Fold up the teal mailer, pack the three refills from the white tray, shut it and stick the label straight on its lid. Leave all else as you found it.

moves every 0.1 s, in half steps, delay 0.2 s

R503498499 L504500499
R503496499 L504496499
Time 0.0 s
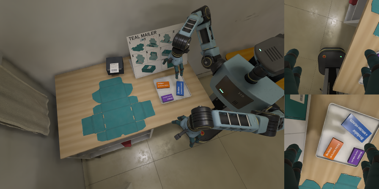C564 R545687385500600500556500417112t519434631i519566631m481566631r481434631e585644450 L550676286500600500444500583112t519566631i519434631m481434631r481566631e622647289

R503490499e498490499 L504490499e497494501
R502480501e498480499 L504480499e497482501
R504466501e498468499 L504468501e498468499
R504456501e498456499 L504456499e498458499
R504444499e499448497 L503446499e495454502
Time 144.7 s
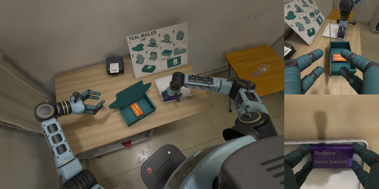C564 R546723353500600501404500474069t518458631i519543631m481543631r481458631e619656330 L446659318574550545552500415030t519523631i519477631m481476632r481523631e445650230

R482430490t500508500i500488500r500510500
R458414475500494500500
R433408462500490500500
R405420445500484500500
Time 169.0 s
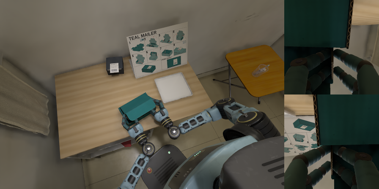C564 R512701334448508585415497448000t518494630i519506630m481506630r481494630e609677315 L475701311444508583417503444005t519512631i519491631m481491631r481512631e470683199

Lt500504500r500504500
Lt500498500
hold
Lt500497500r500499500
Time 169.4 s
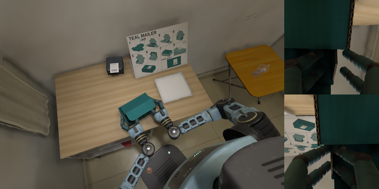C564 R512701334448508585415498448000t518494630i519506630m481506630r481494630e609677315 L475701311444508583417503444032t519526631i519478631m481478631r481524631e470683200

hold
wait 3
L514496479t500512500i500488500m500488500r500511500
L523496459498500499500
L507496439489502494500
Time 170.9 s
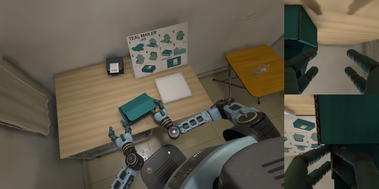C564 R512701334448508585415498448000t518494630i519506630m481506630r481494630e609676315 L461697294459556572412496453052t519534631i519466631m481466631r481533631e450664186

L505426521424546475500
L512430525427550479500
L521436531431556480500
L535448540439568487500
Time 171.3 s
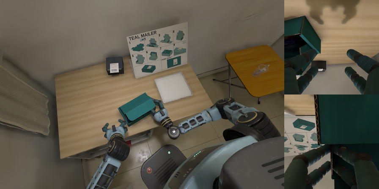C564 R512701334448508585415498448000t518494630i519506630m481506630r481494630e609676315 L461689295479582553404493473052t519534631i519466631m481466631r481533631e442656200

L547462546446580492500
L559478555455592497500
L568488560460598501500
L573494564463602502500
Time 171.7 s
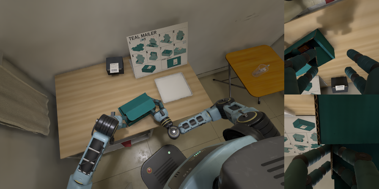C564 R512701334448508585415498448000t518494630i519506630m481506630r481494630e609677315 L466682301500596526401497512052t519534631i519466631m481466631r481534631e442651221

L577498565466604501500e551446632
L583498565470596500500e558432626
L585498566474584501500e570430620
L586502562483558500500e577450601
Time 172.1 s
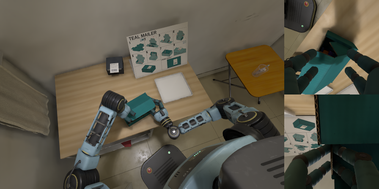C564 R512701334448508585415498448000t518494630i519506630m481506630r481494630e609677315 L478682311508600502422505563052t519534631i519466631m481466631r481534631e449644242

L580508556490532499500e577470582
L558518539492512497500
L531526519491504495500
L510534508492500493500
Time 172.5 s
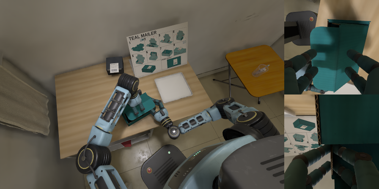C564 R512701335448508585414498448000t518494630i519506630m481506630r481494630e609677315 L491682321507599489446513583052t519534631i519466631m481466631r481534631e461637257

L502534501490500492500
L500526500
L501514498
hold
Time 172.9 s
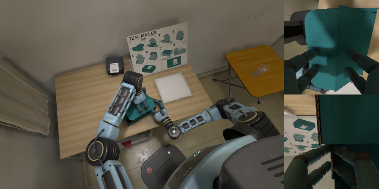C564 R512701335448508585414498448000t518494630i519506630m481506630r481494630e609677315 L494687322511598483447520583052t519534631i519466631m481466631r481534631e465639259

hold
hold
Rt500520489i500466473m500466474r500534475
Rt500507497i500487493m500487493r500513493
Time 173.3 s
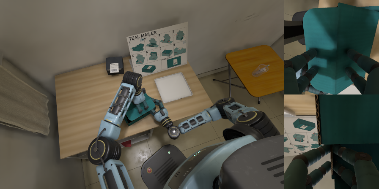C564 R512701334448508585415498448000t518494630i519506630m481506630r481494630e609677315 L494688323511598482447521582052t519534631i519466631m481466631r481534631e466639259

Rt500499500i500501500m500501500r500499500
Rt500497500i500503500m500503500r500497500
Rt500495500i500505500m500504500r500495500
Rt500486500i500515500m500514500r500485500
Rt500484500
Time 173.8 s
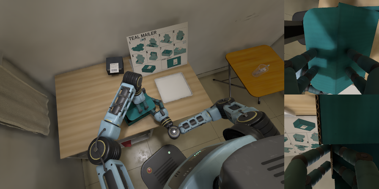C564 R512701335448508585415498448002t518491631i519508631m481509631r481491631e609677315 L494688323511598482447521582052t519534631i519466631m481466631r481534631e465639259

Rt500490500i500510500m500510500r500490500
Rt500497500i500504500m500504500
Rt500501500
hold
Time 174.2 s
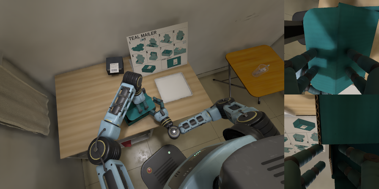C564 R512701335448508585415497448029t518476631i519522631m481522631r481478631e609677315 L494688323511598482447521582052t519534631i519466631m481466631r481534631e465639259

Lm500499501
hold
hold
R512496479
R525496464498500499500e511500498
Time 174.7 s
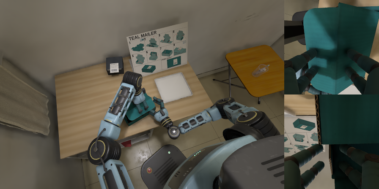C564 R512701335448508585415497448028t518477631i519522631m481522631r481478631e609677315 L494688323511598482447521582052t519534631i519466631m481466632r481534631e465639259

R547498468491500495500
R565500491481498487500
R581506528468498476500
R585508560456496468500 Lm500500499
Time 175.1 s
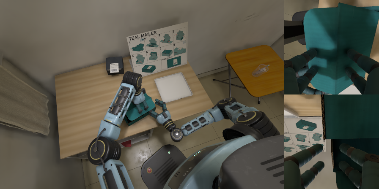C564 R518701331448513584415497448028t518477631i519522631m481522631r481478631e613675315 L494689322511598482447521582052t519534631i519466631m481465632r481534631e465639259

R564508578447498462500
R532504583440498460500
R494502583436498459500e495430557
R469500582432498457500 Lm500501500
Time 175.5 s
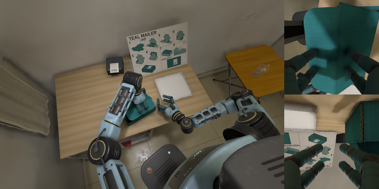C564 R529704343454548574415500447028t518477631i519522631m481522631r481478631e625661323 L494688323511598482447521582052t519534631i519466631m481465631r481534631e465639259

R452498583430500457500
R442498579429498460500
R437500571427496466500
R430506560424494475500
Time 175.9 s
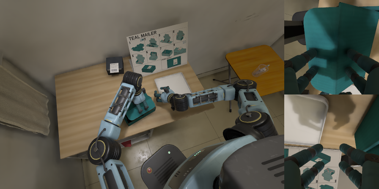C564 R523705355467578554415501447028t518477631i519522631m481522631r481478631e617655332 L494689323511598482447521582052t519534631i519466631m481466631r481534631e465639259

R422512547420490487500
R415516536420490497500
R408520521424490505500
R403522504432490512500
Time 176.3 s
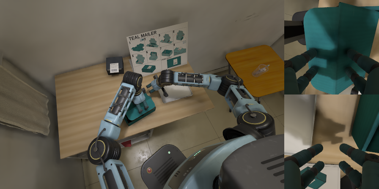C564 R512708364475596515417487446028t518477631i519522631m481522631r481478631e600655336 L494689323511598482447521582052t519534631i519466631m481466631r481534631e465639259

R396524476443492518500
R391524453457494521500
R388524431468498525500
R391522419477500524500
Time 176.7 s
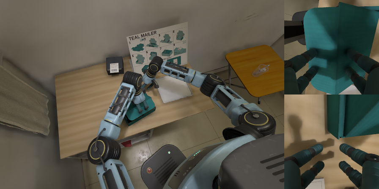C564 R496711363468593480422462450028t518477631i519522631m481522631r481478631e580656335 L494689323511598482447521582052t519534631i519466631m481466631r481534631e465639259

R417518422485502520500
R449512435491502514500
R477506458
Lm500501500
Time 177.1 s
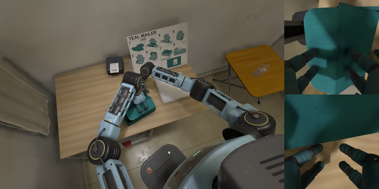C564 R480714351458586471427449455028t518477631i519522631m481522631r481478631e571659330 L494689323511598482447521582052t519534631i519466631m481466631r481534631e465639259

R500502489499500502500 Lm500501501
hold
hold
hold
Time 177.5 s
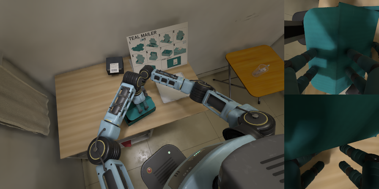C564 R479714349456585470428447456028t518477631i519522631m481522631r481478631e571660329 L494689323511598482447521582052t519534631i519466631m481466631r481534631e465639259

Rt500501500 L503510492518500510500
Rt500501501 L507520487534500523500
L507528486547500529500
L506532489549500530500m500501499
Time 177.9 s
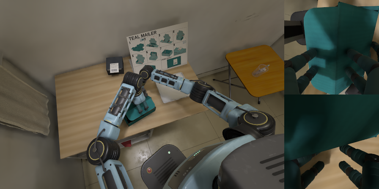C564 R479714349456585470428447456028t518478631i519522631m481522631r481478631e571660329 L494690322507599489446513583052t519534631i519466631m481466632r481534631e463640257

L501534498538500524500
L495532507528500516500
L488530515
L487530519506500502500
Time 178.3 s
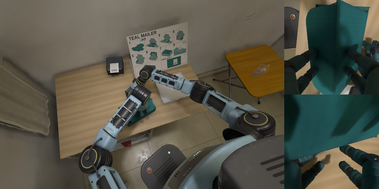C564 R480714349456585470428447455028t518478632i519522631m481522631r481478631e571660329 L494695322492599512446486583052t519534631i519466631m481466631r481534631e457643251

L485530518498500499500
L488532517498500499500
Rt501500499 L494532504507500505500
L503530492516500510500m500503500
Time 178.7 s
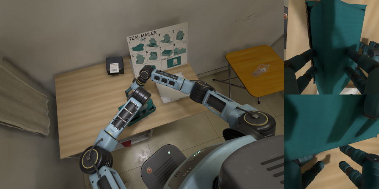C564 R480714349456585470428447455028t518478632i519522631m481522631r481478631e571660329 L492699325492599513447484583053t519534631i519465631m481465631r481534631e458645252

L511524481516500510500i500502500
L516520474507500505500i500503501m500504501
L516518474486500493500
L513518475469500481500t500494500i500506500m500507500r500492500
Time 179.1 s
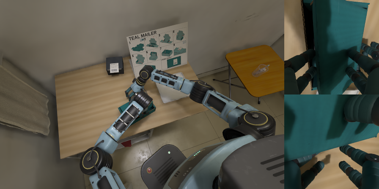C564 R479715348456585470428447455028t519478631i519522631m481522631r481478631e571660329 L493703323488597520448476582057t519538631i519464631m481464631r481537631e457647249

Rt499500500 L510522482464500477500t500491500i500509499m500509499r500487499
L508524488467500478500
L505522491t500491499i500510498m500510498
L505518491486500491500t500490499i500512498m500512498r500486499
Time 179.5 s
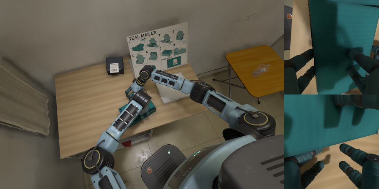C564 R479714348456585470428447456028t519478631i519522631m481522631r481478631e571660329 L495706321496600506446493584056t519538631i519465632m481465632r481537631e459648251

Lt500489499i500513498m500513498r500485499
L501506496i500508499m500508499r500490499
Lt500498500i500502499m500503499r500496499
Lt500499500i500501500m500501500r500497500
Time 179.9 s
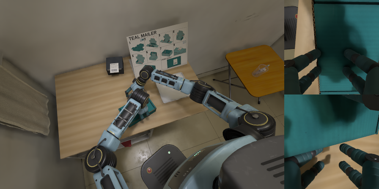C564 R479715349456585470428447456028t518478631i519522631m481522631r481478631e571660329 L495708320499600501446499584036t519528630i519476630m481475630r481526630e461649252

R511488506503500499500t500501500i500497500m500497500r500503500 L499484496t500502501i500498501m500498501r500502501
R526470524503500497500t500506498i500491497m500491497r500510497 L495458496t500513502i500485503m500485503r500514503
R549448541508500490500t500502500i500496499m500496499r500504499 L471436492502500501500t500525502i500471502m500471502r500529502
R574430554510500482500t500500501i500502501m500502501r500498501 L436432484506500502500t500527500i500469500m500469500r500531500
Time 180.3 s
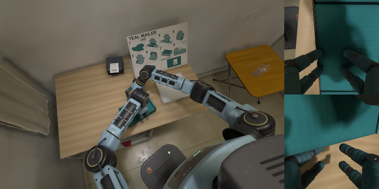C564 R481713350457585470428448455024t518479630i519519630m481519630r481481631e572660330 L495706320500600500446500584042t519531631i519473631m481473631r481527631e460648252

R588416556517496476500 L395442472509500505500
R593412556522490474500r500496501 L366450464512500508500e425468431
R580414549535474474500t500499500 L347458459512500508500
R561422538549452475500i500501500 L341458459514500509500
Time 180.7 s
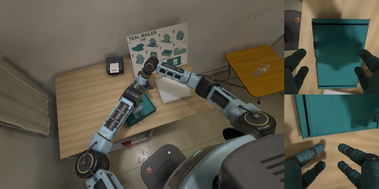C564 R493702359466591477424459450025t518479631i519520631m481520631r481480631e580654336 L482696317498600505446495584097t519557631i519444631m481444631r481556631e451644245

R539436527564438469500e502446524 L366466466512500508500
R526454517573434462500e487450519 L413478476
R519474511580438454500
R516490510583446451500
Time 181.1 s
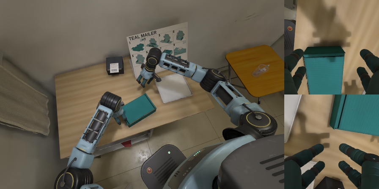C564 R502691365484599500437490423026t518479631i519521631m481521631r481479631e582647340 L460691312493599511447487583099t519558631i519443631m481443631r481557631e442640232

R514506509585452451500
R514518509587456452500
R514532507590460455500
R514546507591464458500
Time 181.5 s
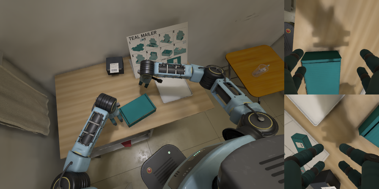C564 R505691368505590543465541416027t518479631i519521631m481521631r481479631e579643340 L458690312493599512447486583099t519558631i519443631m481443631r481557631e441639232

R511544504578472466500
R508530501550482479500
R504514499525492490500
hold
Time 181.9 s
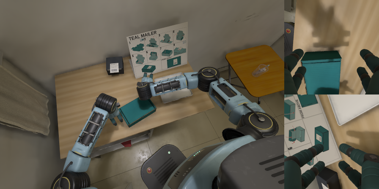C564 R506697370511562578490578438027t518479631i519521631m481521631r481479631e575646338 L458690312493599512447486583099t519558631i519443631m481443631r481557631e441639232

hold
hold
L501498498 B501500501
B506499506
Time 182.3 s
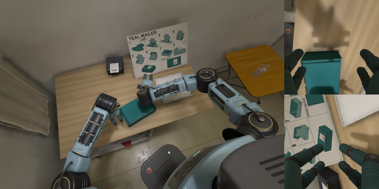C564 R507698370511559580492581441027t518479631i519521631m481521631r481479631e574646338 L458690312493599512447486583099t519558631i519443631m481443631r481557631e441639232

B516498515
B528496525
B538495534
B545494541
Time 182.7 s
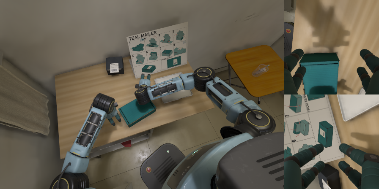C564 R495697374507559581495581441027t518479631i519521631m481521631r481479631e566646344 L450690313492599511442486580099t519558631i519443631m481443631r481557631e438639233

B548494544
B548494544
B545495541
B539495536
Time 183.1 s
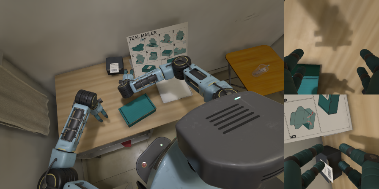C564 R469698382498559580502580441027t518479631i519521631m481521631r481479631e541646360 L430691316491599510434486574099t519558631i519443631m481443631r481557631e427639234

B530496528
B519498518
hold
hold
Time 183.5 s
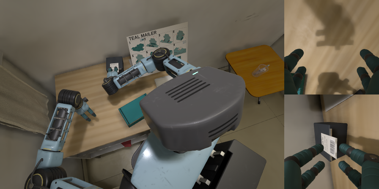C564 R449698385491559580507580441027t518479631i519521631m481521631r481479631e522646370 L416691316490599509428487568099t519558631i519443631m481443631r481557631e420639234

hold
hold
hold
hold
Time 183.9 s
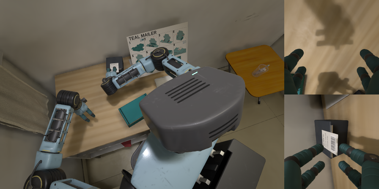C564 R450697384490559580507581441027t518479631i519521631m481521631r481479631e522646370 L417690315490599510428486568099t519558631i519443631m481443631r481557631e420639234

hold
hold
R503500499502500501500
R502514505516500502500
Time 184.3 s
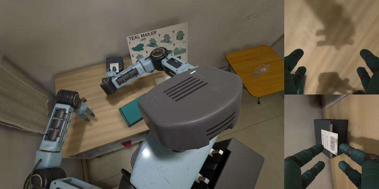C564 R449698384491559580507581441027t518479631i519521631m481521631r481479631e522646370 L416690316490599509428486568099t519558631i519443631m481443631r481557631e420639234

R501528509530500504500
R500538513540500506500
R500540513544500507500
R501536515540500506500
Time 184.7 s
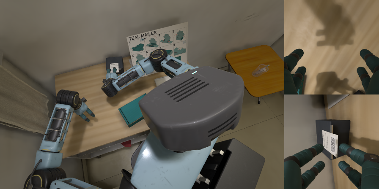C564 R449701386490549587506587451027t518479631i519521631m481521631r481479631e520649367 L416690316490599509428486568099t519558631i519443631m481443631r481557631e420639234

R500530517534498506500
R501524522524498504500
R500518525
R499512527506500500500
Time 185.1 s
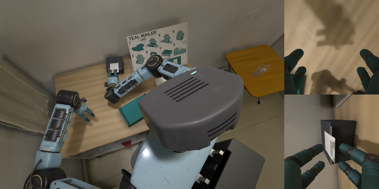C564 R448706389489530595503595470027t518479631i519521631m481521631r481479631e517653363 L416690316490599509428486568099t519558631i519443631m481443631r481557631e420639234

R500510525
R500506519
hold
hold
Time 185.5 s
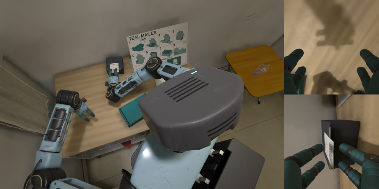C564 R448708393489528596503596473027t518479631i519521631m481521631r481479631e517654362 L416690316490599509428486568099t519558631i519443631m481443631r481557631e420639234

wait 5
R504498499 L504498501
hold
hold
L503500499
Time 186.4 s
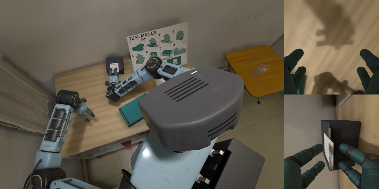C564 R448708394489528595503596473027t518479631i519521631m481521631r481479631e517654362 L416690316490599509428486568099t519558631i519443631m481443631r481557631e420639234

hold
hold
Rt500505500i500495500m500494500r500505500
hold
Rt500505500i500495500
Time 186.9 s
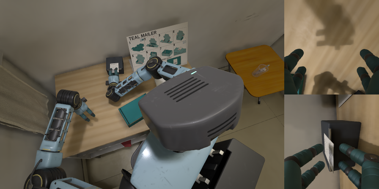C564 R448708394489528595503596473025t518479631i519521631m481520631r481480631e517654362 L416690316490599509428486568099t519558631i519443631m481443631r481557631e420639234

Rt500505500i500495500m500494500r500505500
Rt500505500i500495500m500494500r500505500
Rt500505500i500495500
Rt500505500i500495500m500494500r500505500
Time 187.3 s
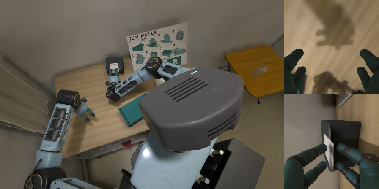C564 R448708394489528595503596473012t518486631i519514631m481513631r481486631e517654362 L416690316490599509428486568099t519558631i519443631m481443631r481557631e420639234

Rt500505500i500495500m500494500r500505500
Rt500505500i500495500m500494500r500505500
Rt500505500i500495500r500505500
Rt500502500i500495500r500502500
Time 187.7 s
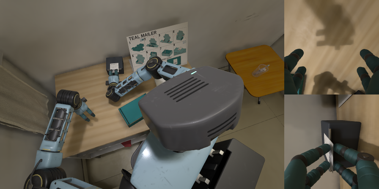C564 R448708394489528595503596472001t518492631i519509631m481507631r481491631e517654362 L416690316490599509428486568099t519558631i519443631m481443631r481557631e420639234

Rt500504497i500494497m500493496r500506497
Rt500507496i500489494m500487493r500511494
Rt500511494i500485491m500483490r500516491
Ri500487493m500484492r500515492
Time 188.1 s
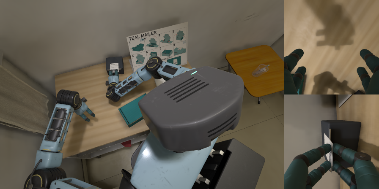C564 R448708394489528595503596473000t518493631i519506631m481505631r481492631e517654362 L416690316490599509428486568099t519558631i519443631m481443631r481557631e420639234

Rm500485492
Rr500514493
R501500498
hold
hold
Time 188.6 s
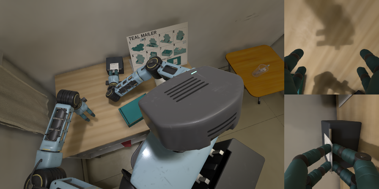C564 R448708394489528596503596473000t518494630i519505630m481505631r481493630e517654362 L416690316490599509428486568099t519558631i519443631m481443631r481557631e420639234

R501494496
R502486494
R503478491
R503472486
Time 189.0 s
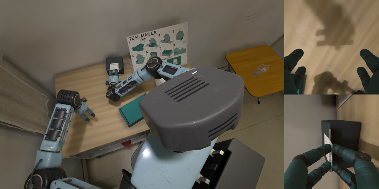C564 R448708394489528596503596473000t518494630i519505630m481505631r481493630e517654362 L416690316490599509428486568099t519558631i519443631m481443631r481557631e420639234

R504466482
R504464482497500501500
R504464476496500501500
R504462470492500499500
